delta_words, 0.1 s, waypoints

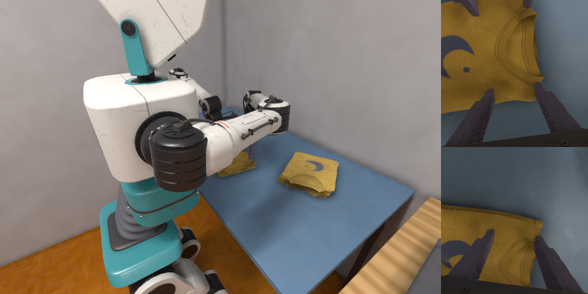R 109 495 801, -8 100 -3, 37 0 -93, 66. L -20 495 749, 8 100 3, 37 0 -93, 66. Base. Camera 555, -2 50 87, 100 4 0

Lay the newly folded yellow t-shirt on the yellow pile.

R down 20 away 1 tipaway 0 L down 21 away 1 B500500500
